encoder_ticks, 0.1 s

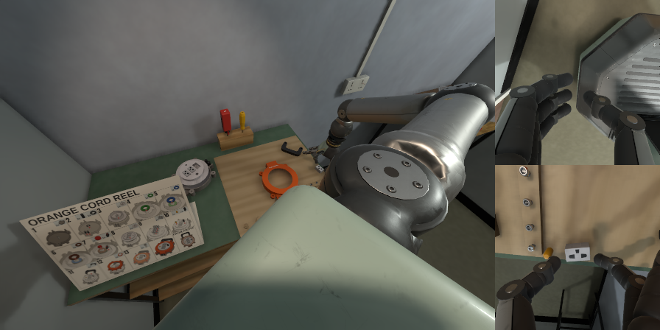R joints 87 103 -122 85 -55 4 87, 225 -695 850, 0 0 -100, 97 -24 0, 42, tips 0 -31 145, 23 101 131, 0 29 147, -23 102 130. L joints 19 25 -127 49 -1 -18 -146, 121 283 435, 1 -1 -100, 1 -100 1, 13, tips 0 17 145, 23 -15 147, 0 -15 147, -23 -15 147. Torso joints 818. Base. Head -46 52. Camera 104 -56 1538, 43 -44 -79, -72 -70 0
3039,3220,662,3010,1418,2093,3034,42,0,-31,145,23,101,131,0,29,147,-23,102,130,2265,2328,598,2605,2041,1843,389,13,0,17,145,23,-15,147,0,-15,147,-23,-15,147,818,0,0,2048,1528,2636

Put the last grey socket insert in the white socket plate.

3036,3214,656,3007,1424,2093,3034,42,0,-31,145,23,103,130,0,29,147,-23,102,130,2266,2329,598,2606,2040,1843,389,14,0,17,145,23,-15,147,0,-15,147,-23,-15,147,818,0,0,2048,1528,2636
